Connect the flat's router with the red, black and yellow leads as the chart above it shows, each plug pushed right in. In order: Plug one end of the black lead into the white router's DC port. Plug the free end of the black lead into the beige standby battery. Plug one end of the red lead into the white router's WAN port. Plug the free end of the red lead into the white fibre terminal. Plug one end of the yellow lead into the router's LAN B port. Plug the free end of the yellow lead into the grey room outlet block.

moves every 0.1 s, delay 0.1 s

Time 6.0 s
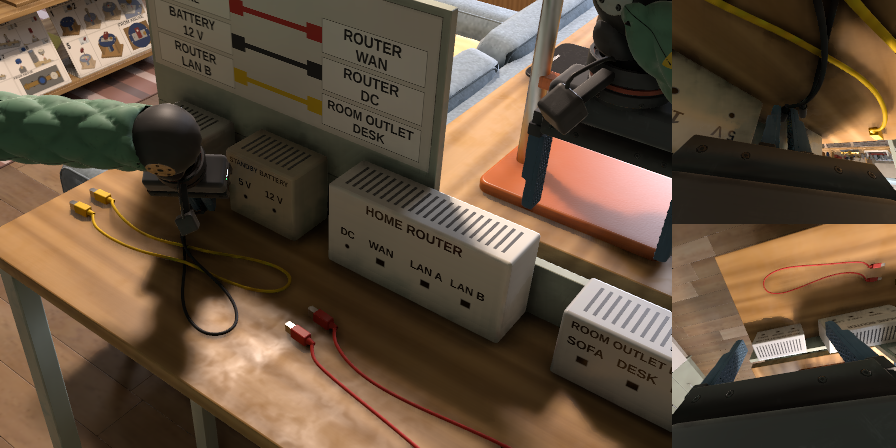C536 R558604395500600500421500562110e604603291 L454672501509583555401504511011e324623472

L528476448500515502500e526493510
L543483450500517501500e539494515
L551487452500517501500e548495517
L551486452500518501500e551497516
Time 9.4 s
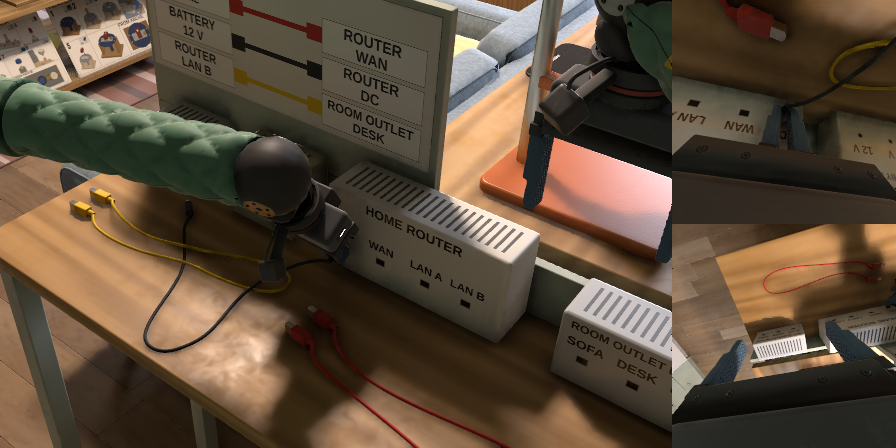C536 R558604395500600500421500562110e604603291 L504669468534584542422500563011e365622482

L504498506e507500500
L505498507e507500500
Le506501500
L503499505
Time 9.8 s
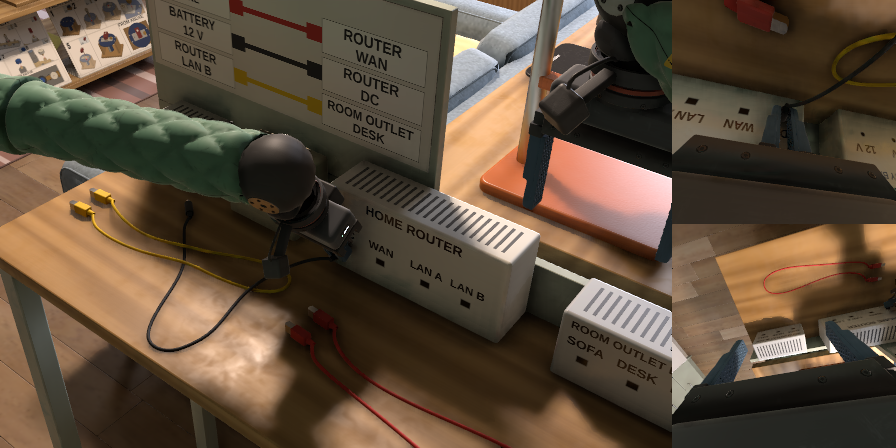C536 R558604395500600500421500562110e604603291 L505669469534584542422500563011e366621482

hold
hold
hold
L500499501
L498499499
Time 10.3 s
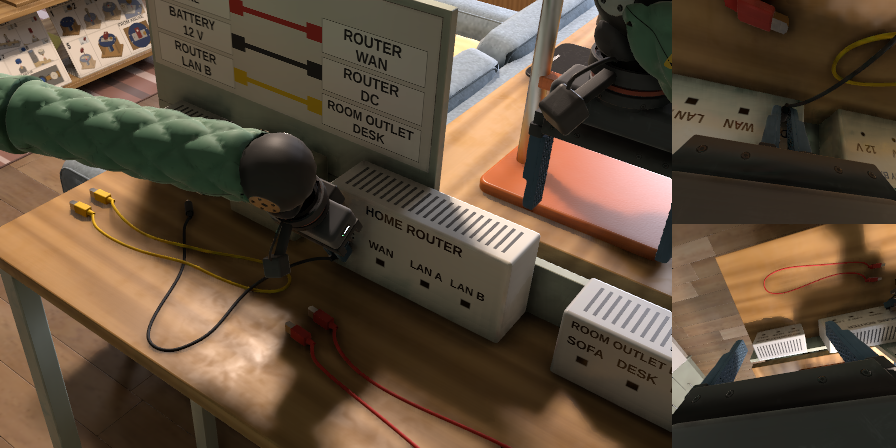C536 R558604395500600500421500562110e604603291 L505669469533585542422500563011e366621482

L498499498
hold
hold
L498498498500500500520
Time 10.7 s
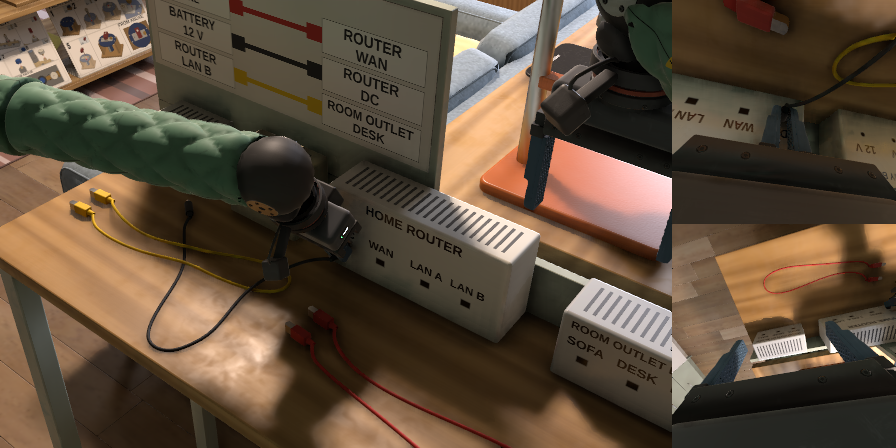C536 R558604395500600500421500562110e604603291 L505669469535583543422500562011e365622482

hold
hold
hold
L496492496499499500500
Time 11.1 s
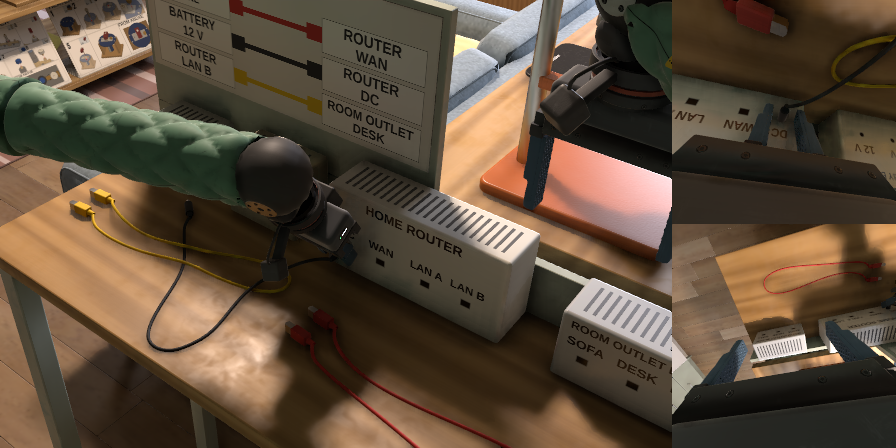C536 R558604395500600500421500562110e604603291 L504669468535583543422500562031e365622482

L490479490499498500500
L479471493497494500500e490488500
Re500503503 L465473506493487500500e476489497
Re500502503 L454480522489481500497e465494495
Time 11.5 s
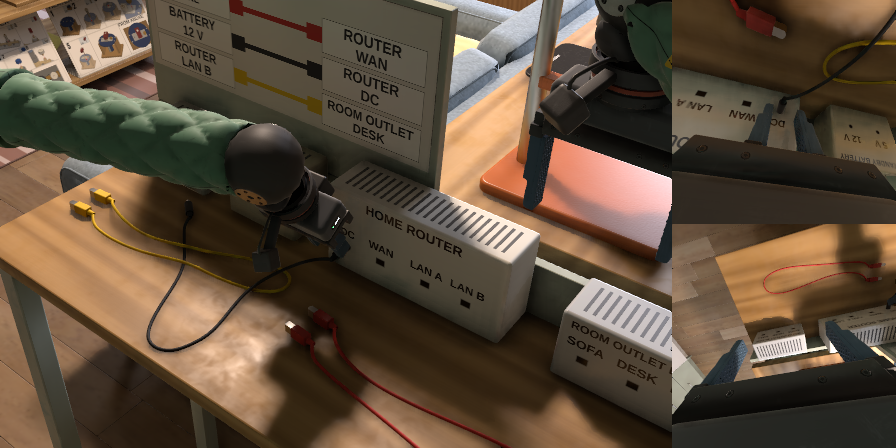C536 R558604395500600500421500562110e604603291 L500662466533584543420501559031e362619482

Re500502503 L451491533487478501500e462501494
Re500502503 L451499540487477501500e462503492
L452501541487477501500e464504491
L452500540487477501500e466505492
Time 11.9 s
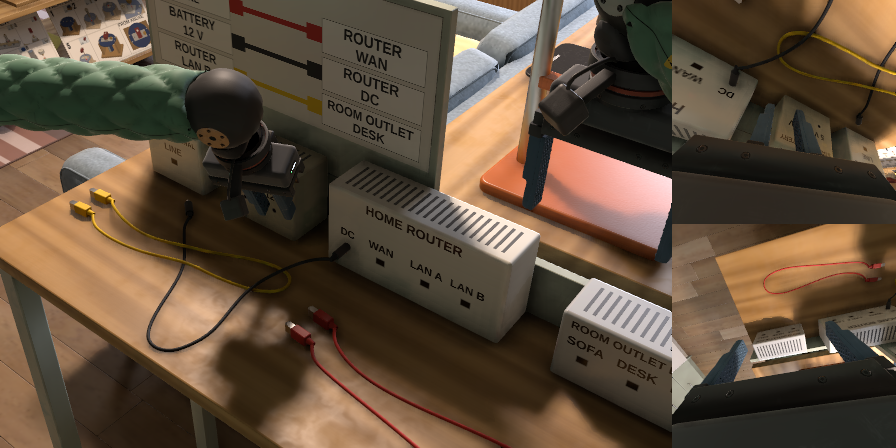C536 R558604395500600500421500562110e604602291 L481658478521591536406509533028e345617479

L452499539487477500500e469504491
L453501538488477500497e472504491
L453506538488477501500e475504492
L459513532490481501500
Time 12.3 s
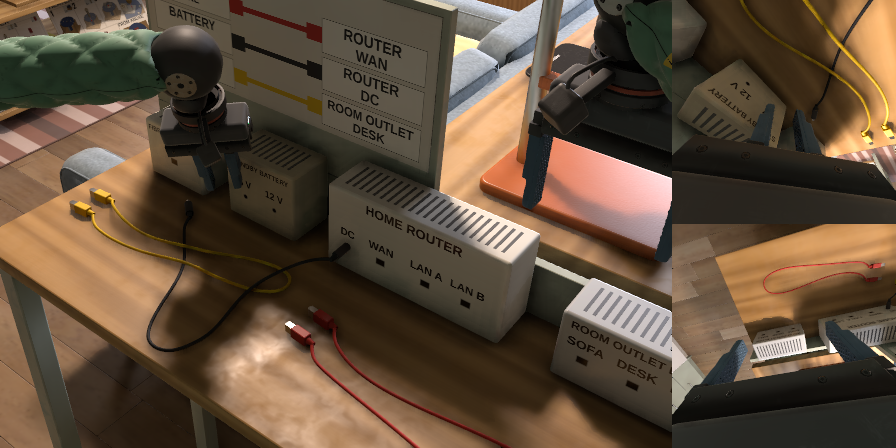C536 R558604395500600500421500562110e604602291 L462658495511597523401512498025e330618475

L470519523493487501500
L481520514496492500500
L490514507498496500500
L495506502499498500500
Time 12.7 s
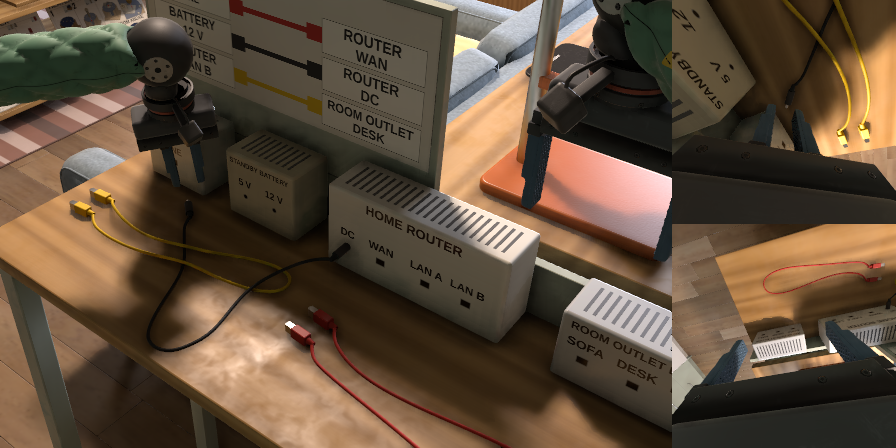C536 R558604395500600500421500562110e604602291 L448666506506599513403509476025e322620471

L498502499
hold
hold
hold
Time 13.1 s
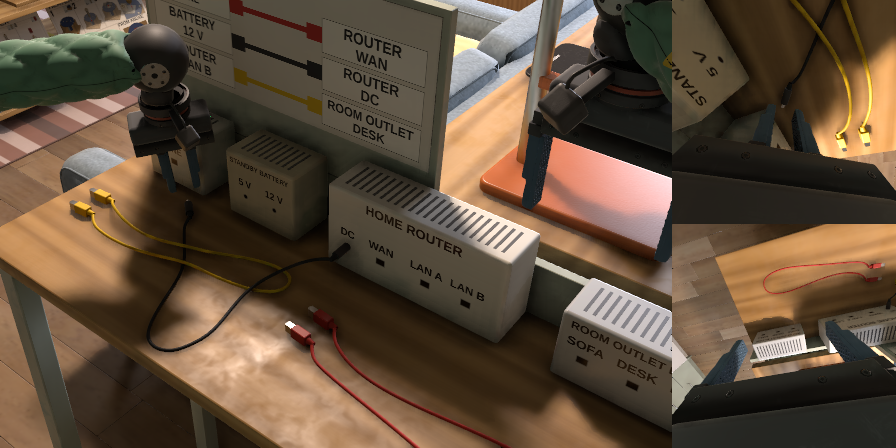C536 R558604395500600500421500562110e604603291 L447668507506599512404509475025e320621471

L500498499
hold
L501498499
L502498498
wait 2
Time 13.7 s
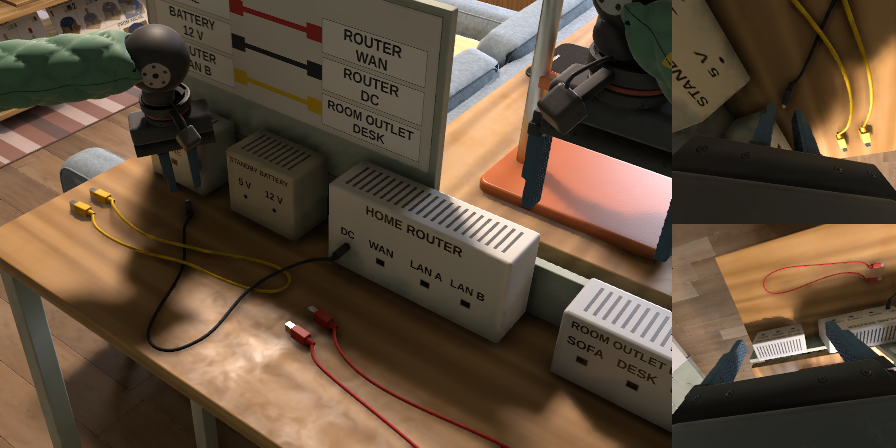C536 R558604395500600500421500562110e604602291 L447668507506599512404509475025e321621471

hold
L500503497507501504500
L501509496513503509500
L503515494515504510500
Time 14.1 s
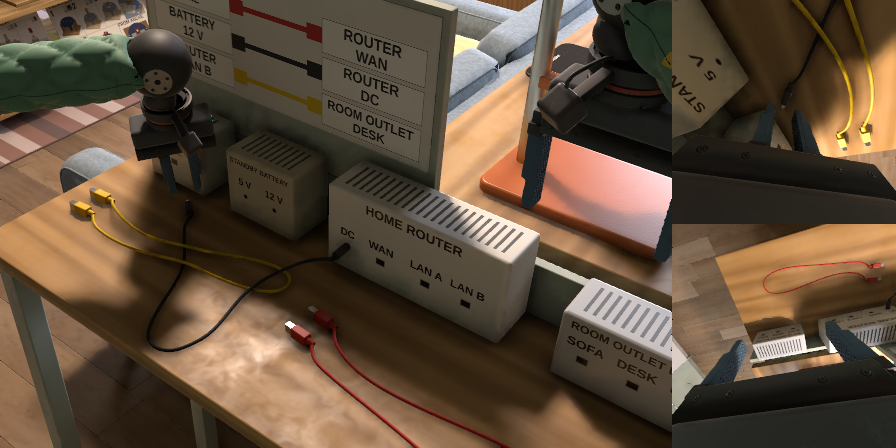C536 R558604395500600500421500562110e604602291 L447670506502598518403507476025e321621471

L503517495514503509500e517503507
L501516496509502506500e512503505
L500510498
L500505498
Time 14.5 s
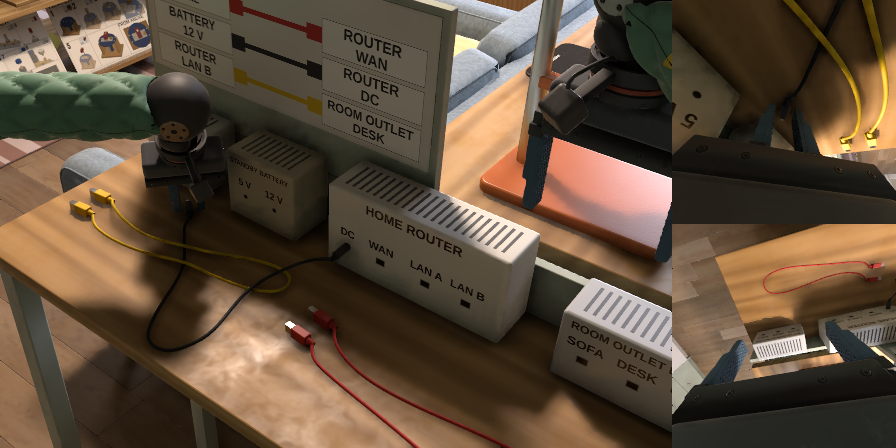C536 R558604395500600500421500562110e604603291 L448677505493594534402500480025e326622473

hold
hold
L500498499500500500476
hold
hold
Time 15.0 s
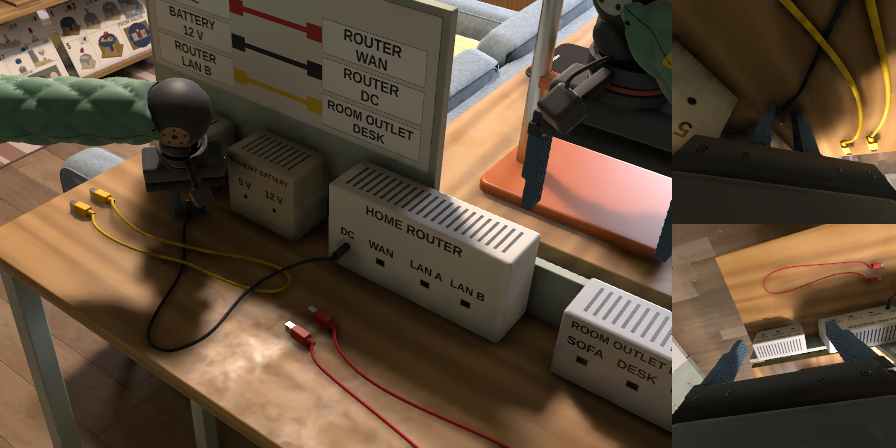C536 R558604395500600500421500562110e604602291 L448678505493594533402500480025e326623473

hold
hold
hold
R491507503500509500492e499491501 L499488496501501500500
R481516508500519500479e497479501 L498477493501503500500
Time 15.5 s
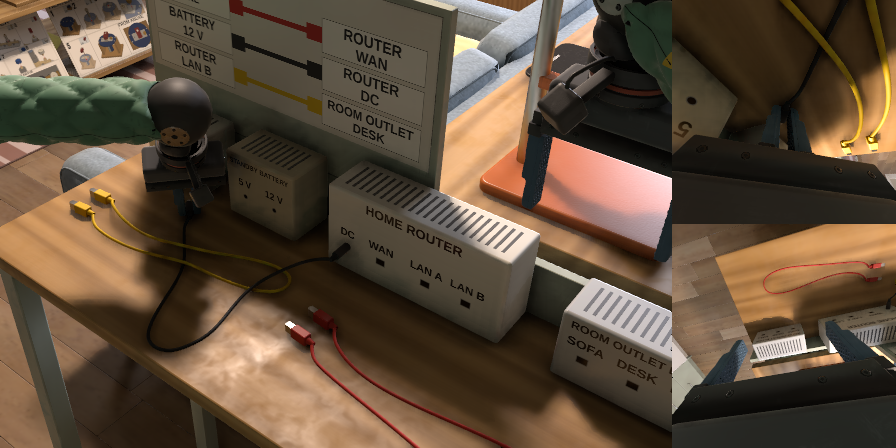C536 R558604395500600500421500562110e604603291 L448678505493594533402500480011e326623473

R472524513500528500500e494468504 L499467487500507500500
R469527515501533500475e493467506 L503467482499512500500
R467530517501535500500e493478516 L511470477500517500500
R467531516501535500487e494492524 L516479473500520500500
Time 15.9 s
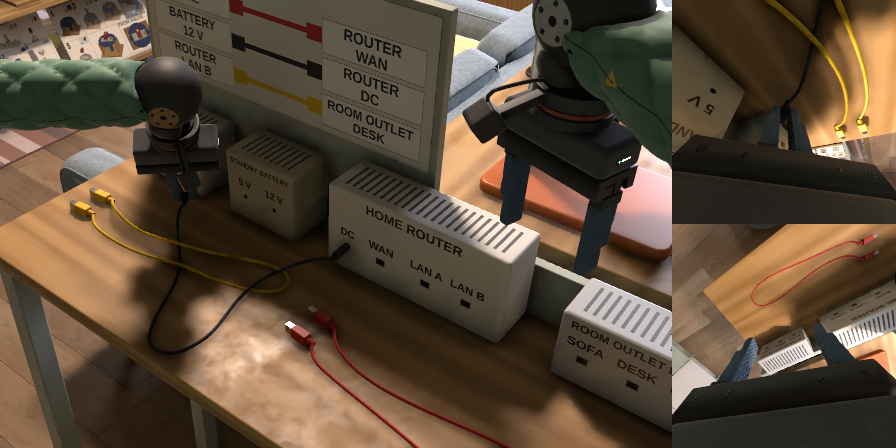C536 R548613401500600499448501586077e602590291 L448667501497594534400500490012e324619472

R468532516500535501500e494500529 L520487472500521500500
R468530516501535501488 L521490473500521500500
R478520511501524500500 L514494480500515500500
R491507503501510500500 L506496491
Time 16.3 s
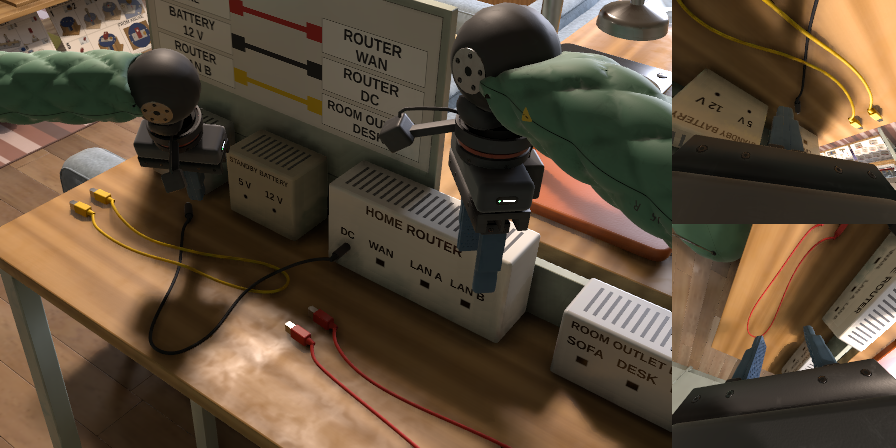C536 R534627408500600499496501600052e599587301 L456661490507594534402500520000e326617473

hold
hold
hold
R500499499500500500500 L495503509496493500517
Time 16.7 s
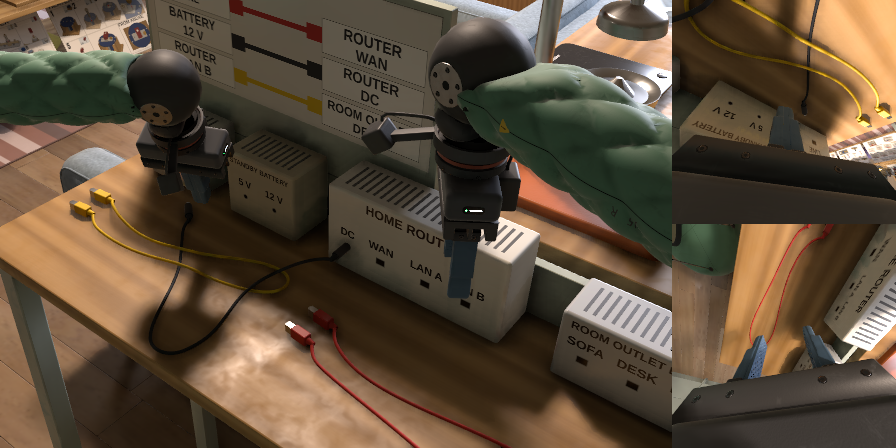C536 R532629409500600500505500600052e599588303 L457660488509594533403500525000e326617473

L489508519492486500526
L485513528489480500500
L483514531488478500500
L485512528489479501500
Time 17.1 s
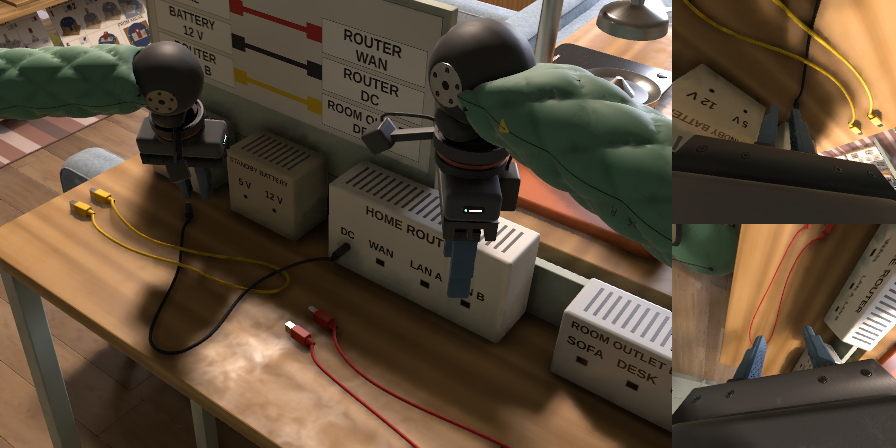C536 R532629409500600500505500600052e599588303 L453664495504597525400502508026e325619473

L487509523491483501500
L493505514494489500500
L496502507497493500500
L498500502499497500500e505500502
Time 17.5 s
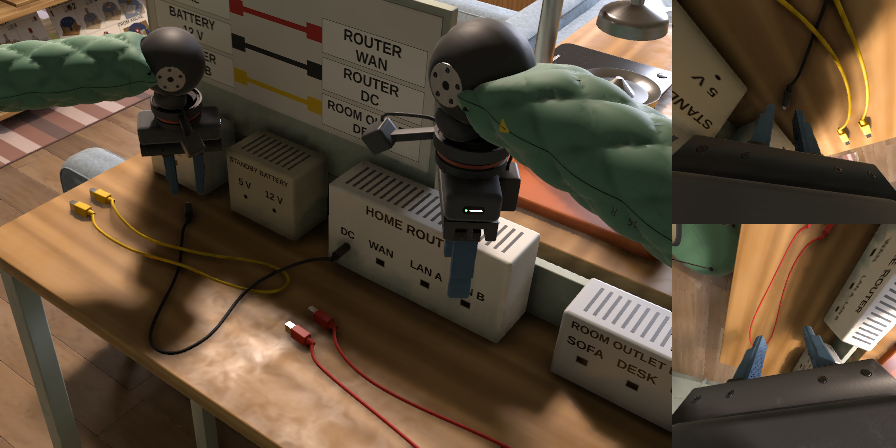C536 R532629409500600500505500600052e599588303 L448669505498599511401500483026e325621473

Le505499502
hold
hold
hold
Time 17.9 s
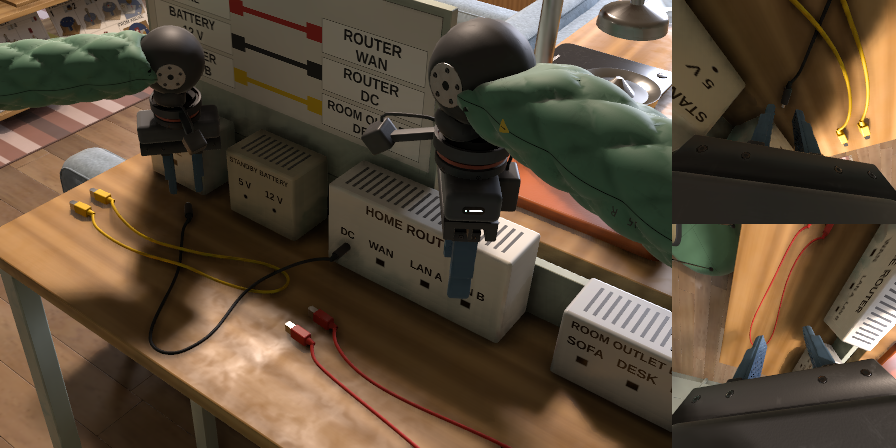C536 R532629409500600500505500600052e599588303 L447669506498599510402500481026e325620473

hold
L501502497508499502500
L501507494515498503500
L502513492517499503500
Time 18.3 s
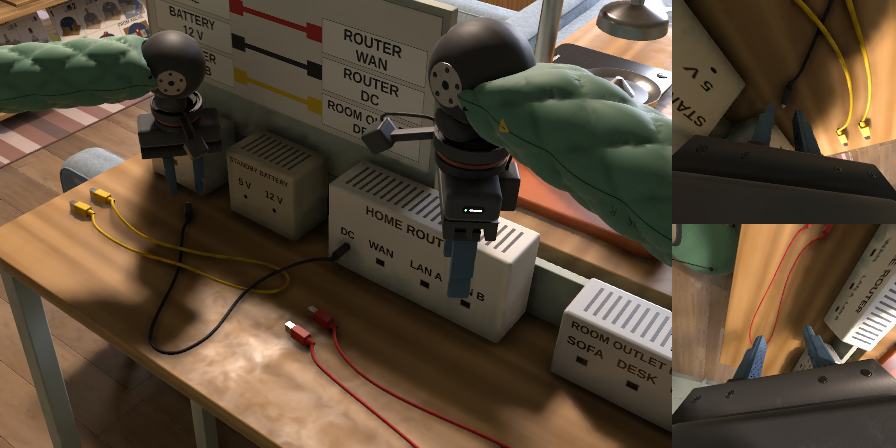C536 R532629409500600500505500600052e599588303 L448670506496598517402500480026e325620473

L502516493515499503500
L501515496509499502500
L500511498
L500505499
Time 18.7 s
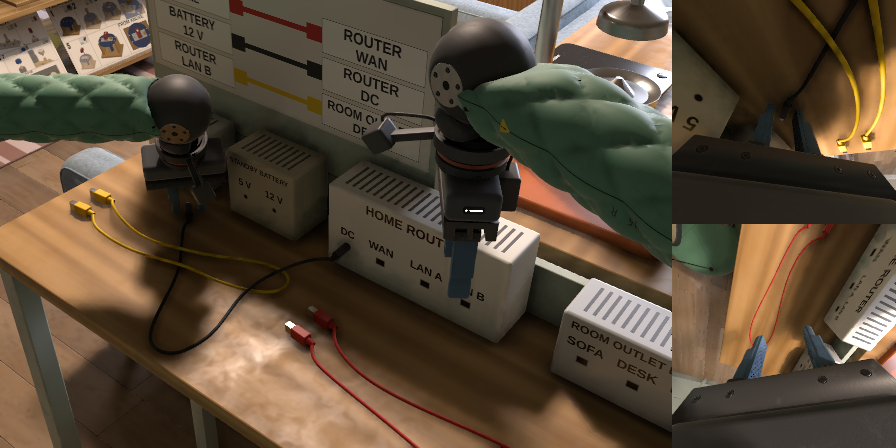C536 R532629409500600500505500600052e599588303 L448677504493594533402500478026e326622473

hold
hold
L500497499500500500474
hold
L500498499
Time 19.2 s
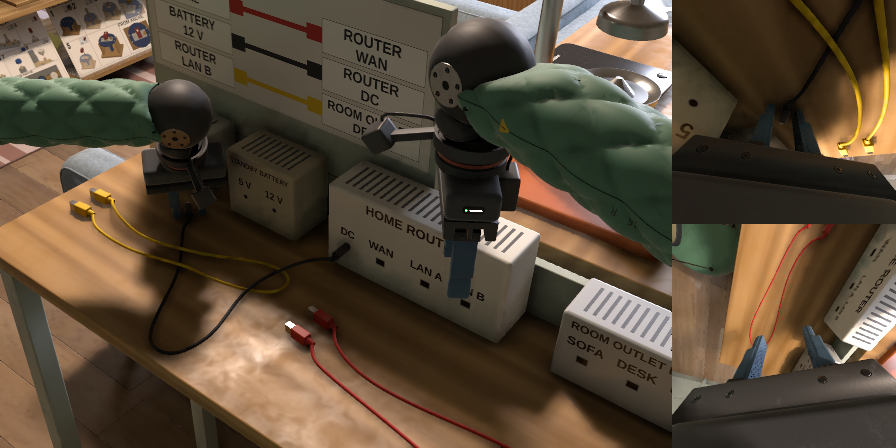C536 R532629409500600500505500600052e599588303 L448678504493594533402500478022e326623473

hold
hold
hold
R495504501500506500496 L499484495500502500500
R489510505500512500490 L498469489500506500500e500489500
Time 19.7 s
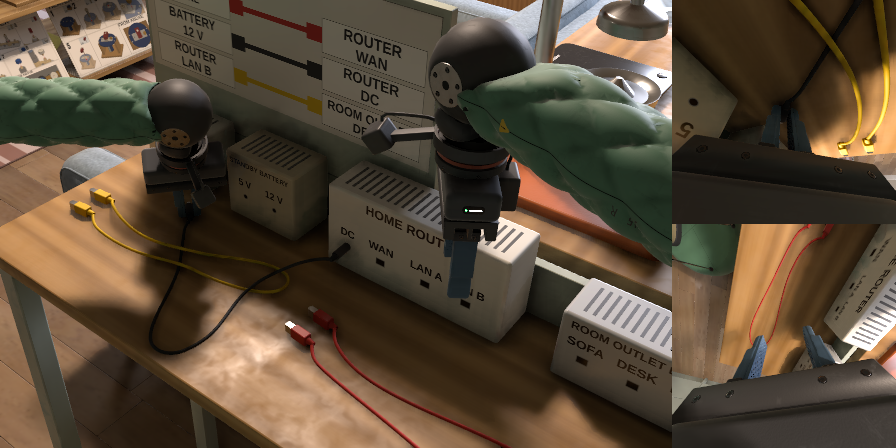C536 R532629409500600500505500600052e599588303 L448678504493594533402500478011e326623473

R483515508500518500500 L505460479500515500500e499487500
R480518509500521500495 L513463469500523501500e505489502
R479519510501522500500 L522473464500528501500e510494504
R479519510501523500494 L528482463500530500500e512494505
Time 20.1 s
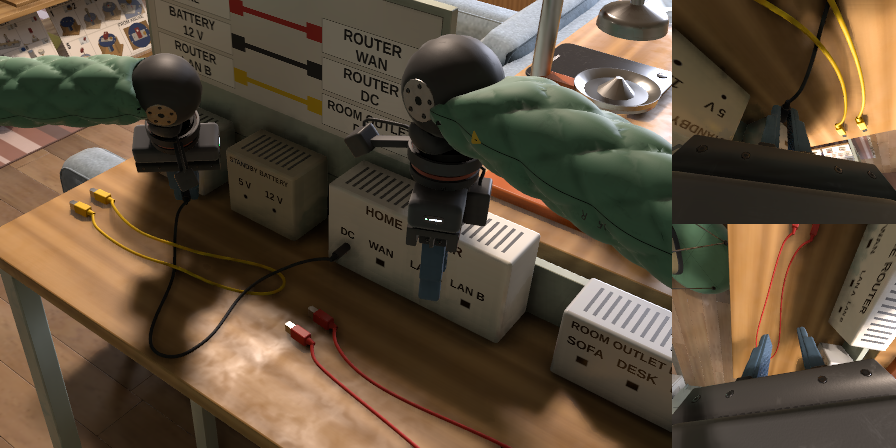C536 R526635413500600500528500596037e597588309 L450665497499594534400500497011e325618473

R479520510500523500500 L532491464500531500500
R480518510500521500496 L532497469499530500500
R482517509501519500500 L532508478499526500500
R485513507501517500500 L531515487500521499500
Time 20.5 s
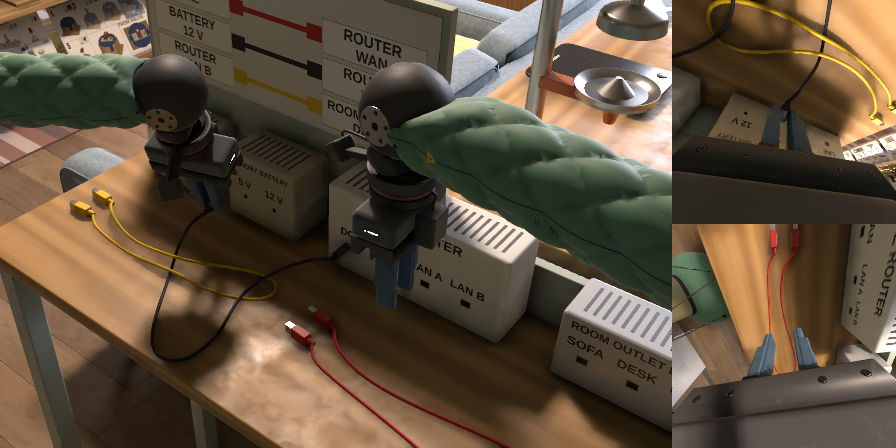C536 R517644417500600499558500582027e594589318 L463660482513594531409499541011e330617475

R488510505500513500500 L526517494500515500500
R491507503500509500497 L517513499500509500500
R494504501500506500500 L511509500500505500500
R497501500 L505505500
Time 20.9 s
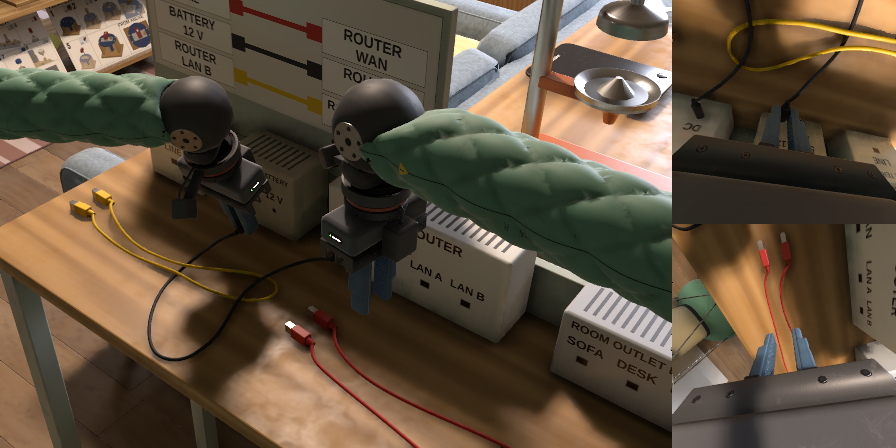C536 R512649420500600500572500569024e592589324 L473667480520594527420500560011e337620477

R499499499501501500500 L502501499
Re499500502 L501499499
hold
R500499499
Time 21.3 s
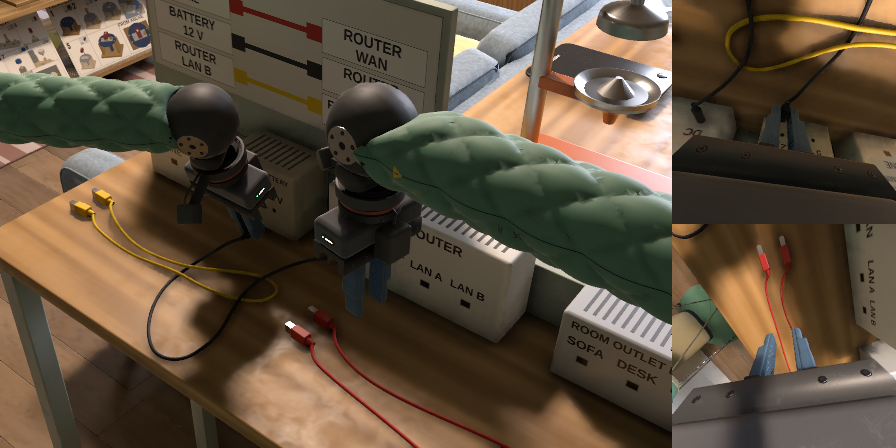C536 R511649421501600500574499567024e592589324 L475669480521594527421500562011e338621477

hold
hold
hold
hold
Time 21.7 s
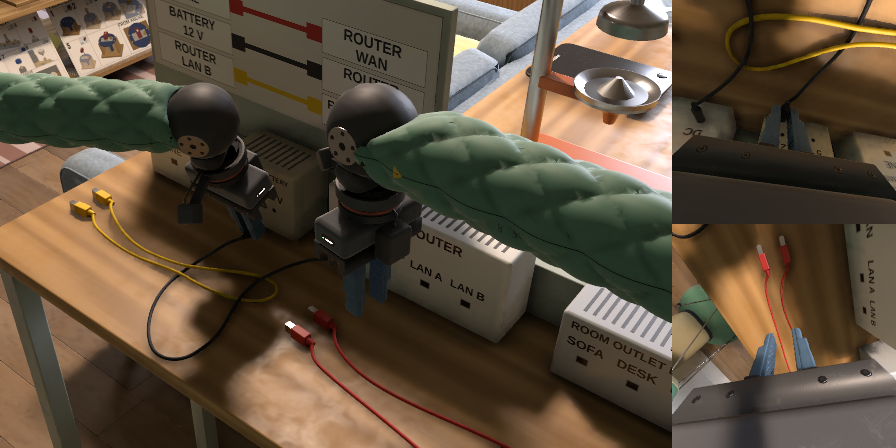C536 R511649421501600500574499567024e592589324 L475669480521594527421500562011e338621477

hold
R500497497
hold
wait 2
L503499509500501499500e504500501
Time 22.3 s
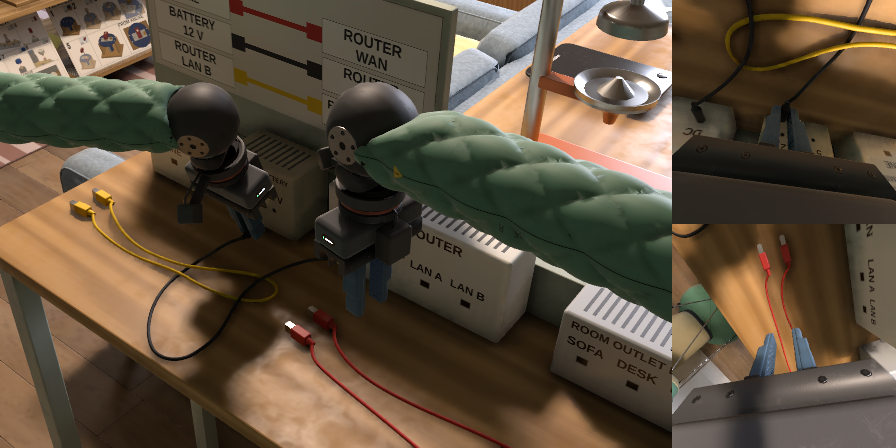C536 R511649420500600500574499567024e592588324 L475669480521594527421500562011e338621477

L506499518e506498502
Re500506503 L507498518e509501502
L507498512e511503503
L507497508
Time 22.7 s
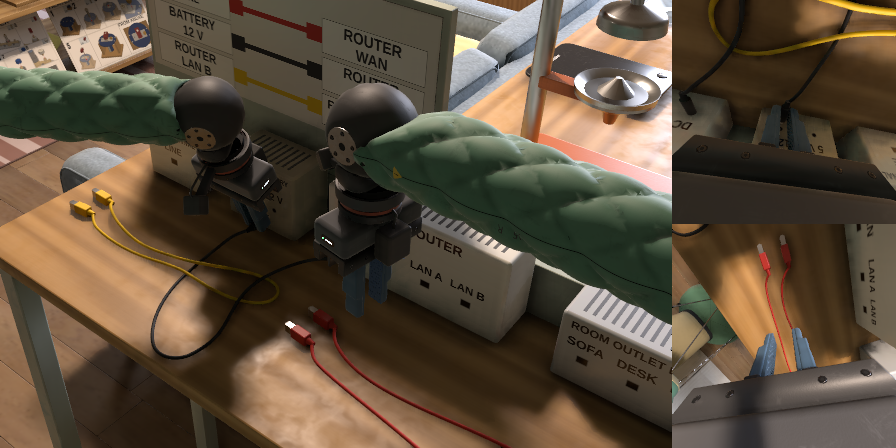C536 R511649420500600500574500567024e592589324 L476669486521594526422501562011e339620477

L506499506
hold
L502498501
hold
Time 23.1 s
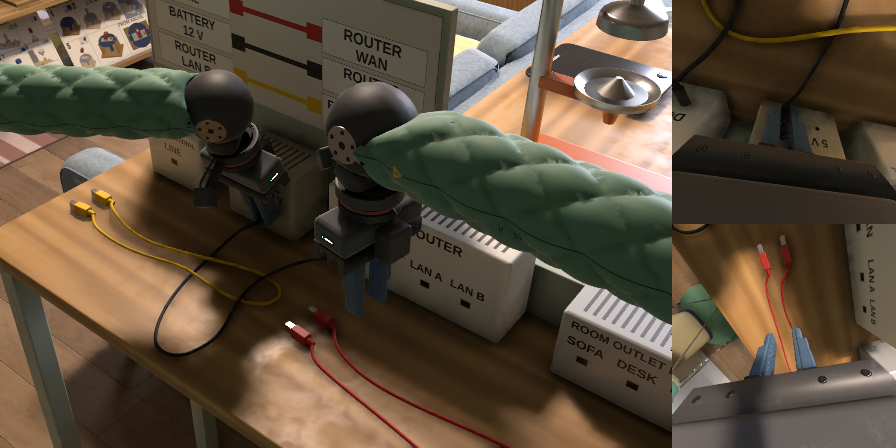C536 R511649420501600500574499567024e592589324 L478669489521594526422500562011e341620478

hold
L503498502
L505498504
L506498505
L506498505
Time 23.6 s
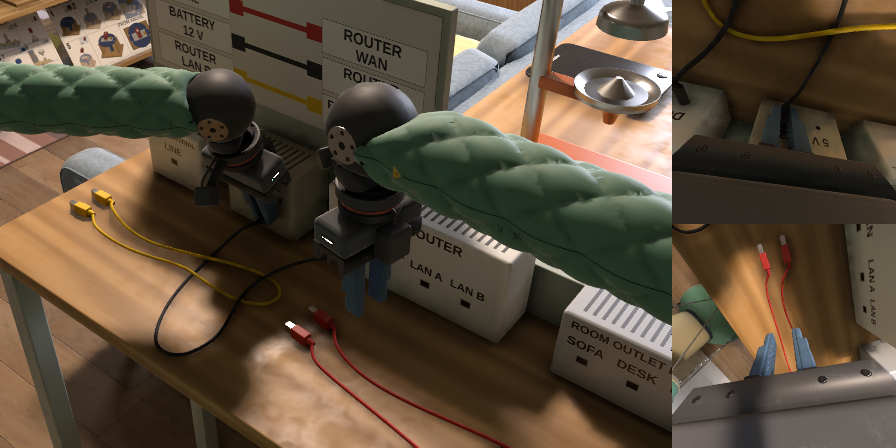C536 R511649420501600500574499567024e592589324 L479669489521594526422500562011e341620478

L504498504
hold
hold
L502498500
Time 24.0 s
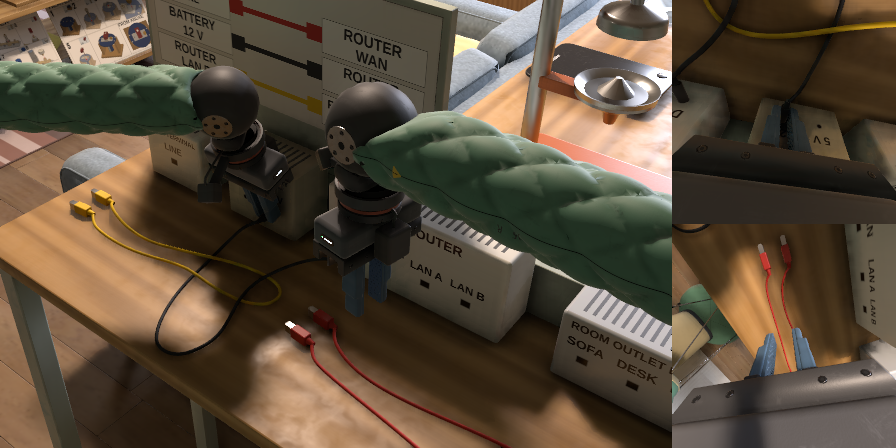C536 R511649420501600500574499567024e592589324 L479669490520595525422500562011e342620478

L500498498
L499498497
hold
hold
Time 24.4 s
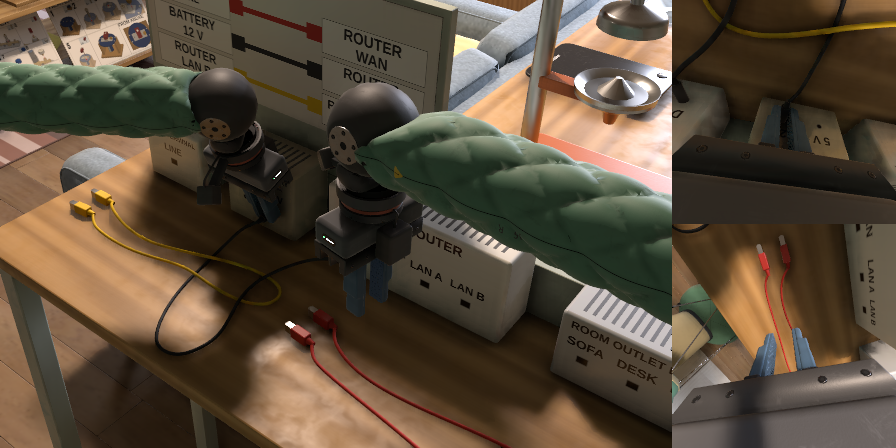C536 R511649421500600500574500567024e592589324 L479669490521594526422500562011e341620478

L500498497500500500519
hold
hold
hold
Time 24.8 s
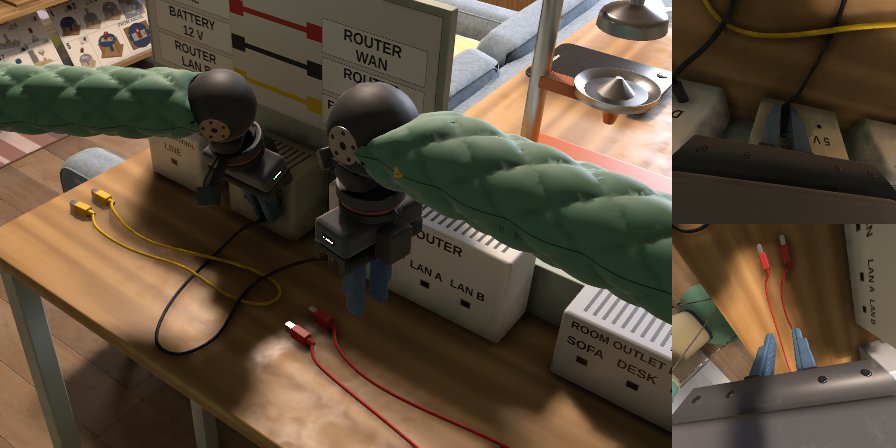C536 R511649420500600500574499567024e592589324 L479669490521594527422500562019e341620478

hold
hold
R499502502 L498490497500500499500
R497507507 L494474492499500497500
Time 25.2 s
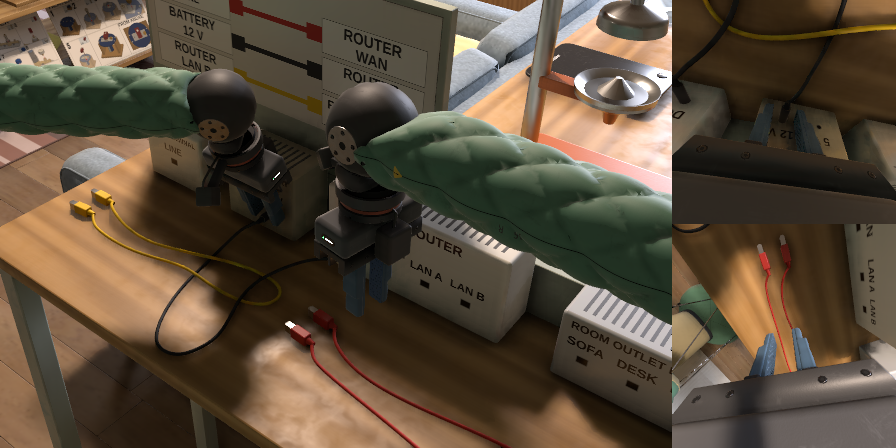C536 R511649420500600500574499567024e592589324 L479669489521594526422500562030e341620478

R494513513 L485461488497500492500
R491518518e492509523 L472456487492499485500e453495484
R489521520 L461458489488498478500e431499474
R490520521 L455462491486497473500
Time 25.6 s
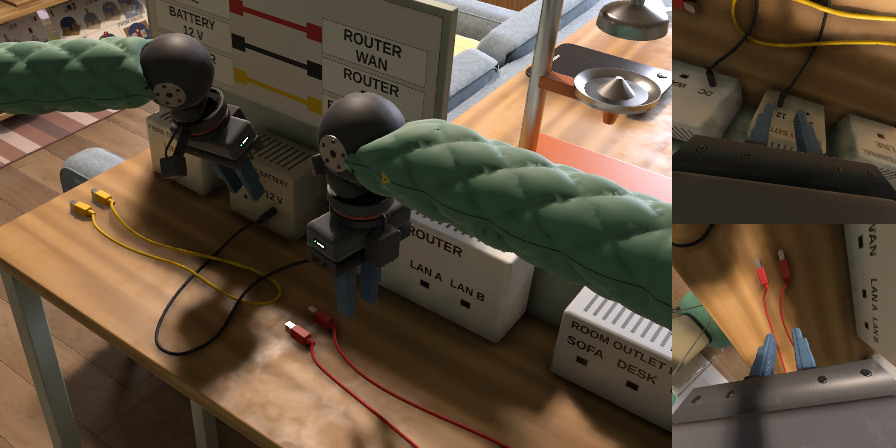C536 R508656427500600500574500567024e590591330 L471654485536591520422517561030e330618475

R491520519 L454470492485497471500
R492521520 L452473493484497470500
R492519519 L454482494485497472500
R494517516 L461497495489498478500
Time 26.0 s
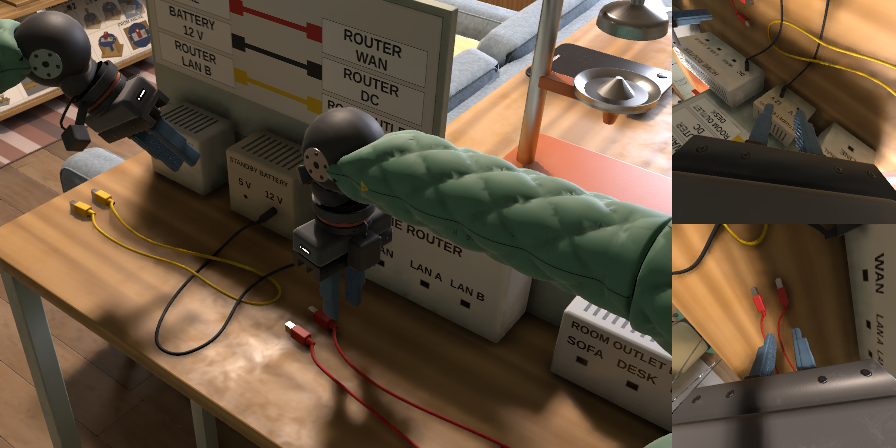C536 R504664436500600500574500567024e586596339 L452642483569573504435558550030e296619457

R496513512 L472509496493499485500
R498508507 L484513497496499491500
R498503503 L493508497498500496500
R499500501 L498504497
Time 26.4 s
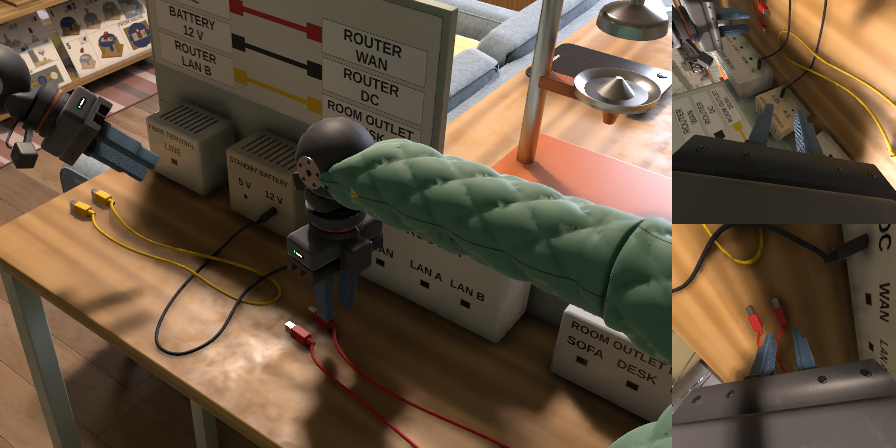C536 R503670441500600500574500567024e584599344 L441645482581558500447574542030e278619441

L500500498
L500499498499500500500
hold
L500498499500500500500
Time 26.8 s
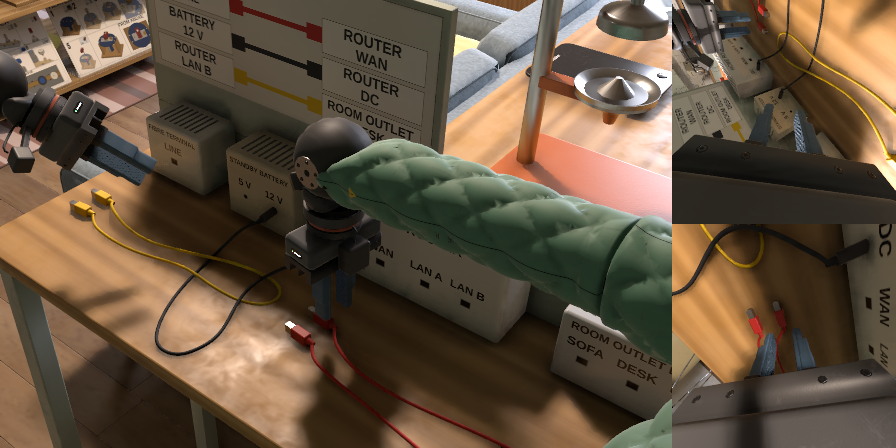C536 R502670441500600500574500567024e583599345 L441646481582558499448574541030e277619440

L500498499
R498501502
R490504509500498500500
R483509515500497500500
R481515517500496500500
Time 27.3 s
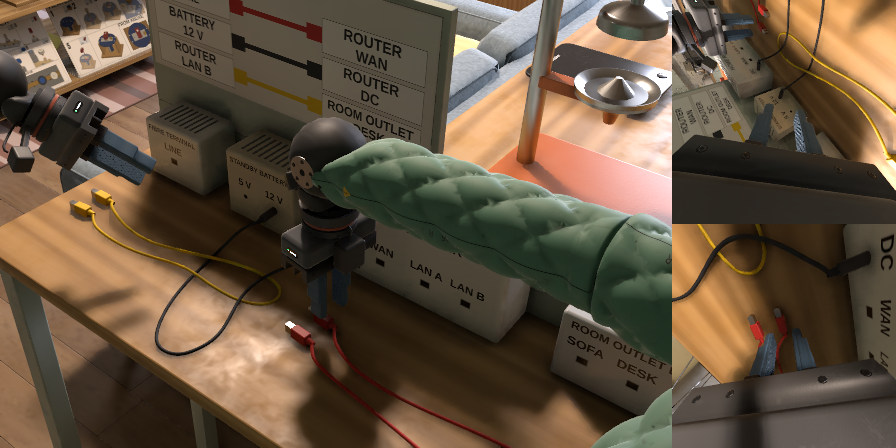C536 R500671444500600500573500568024e582600347 L441646481581558499448574542030e277619440

R485517514500497500500
R491514507
R498509501
hold
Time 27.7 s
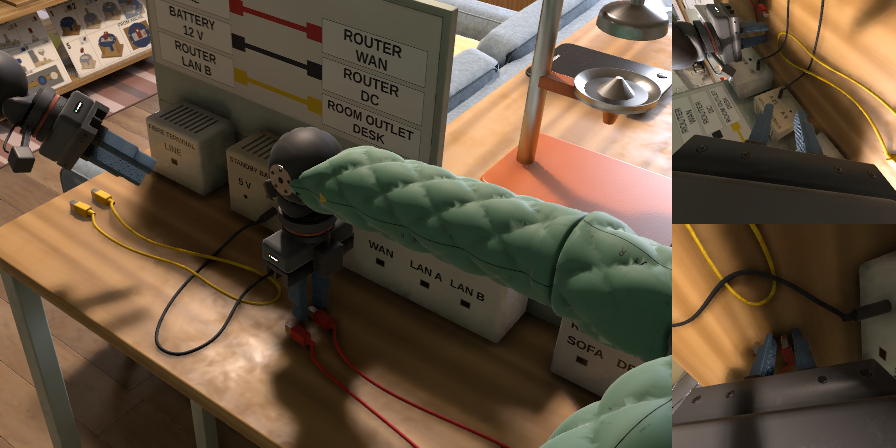C536 R495678449500600500571500570024e577604355 L441646482582558499448574542030e277619440

R500500498
R500499499500500500476
R500499499
hold
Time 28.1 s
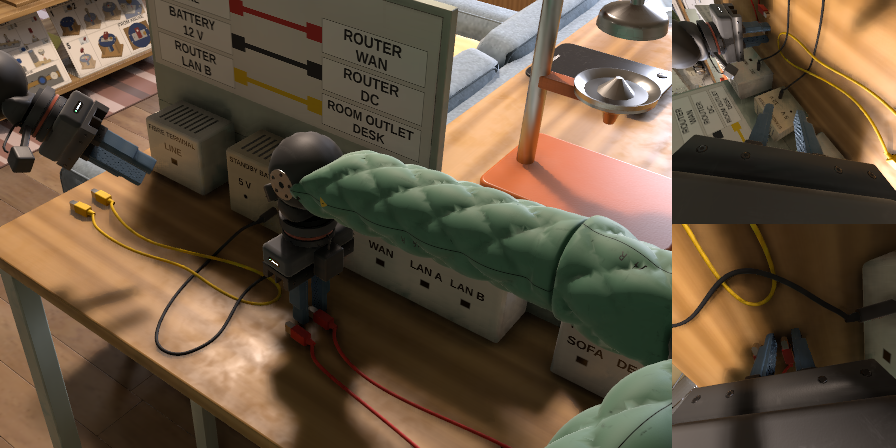C536 R495679449500600500571500570011e577605355 L441646481582558499448574542030e277619440

hold
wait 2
R498485498500507505500 L507498489
R497473497500515509500 L515498478
R497470495500522513500e510502487 L523498469
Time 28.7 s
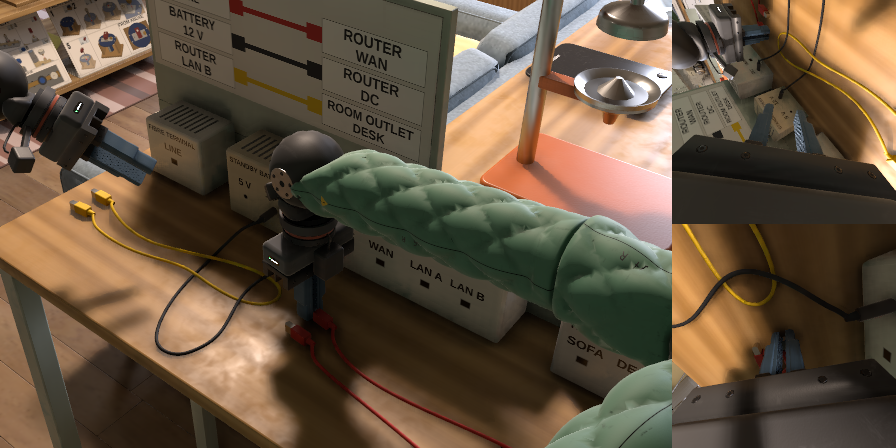C536 R494677449498600500573502568007e578605354 L441646480582558499448574542030e277619440

R496475493499527516500e513507483 L526499465
R495480493499530518500e513512483 L527499463
R495483494499530518500 L527499462
R494484493499530518500 L527498462
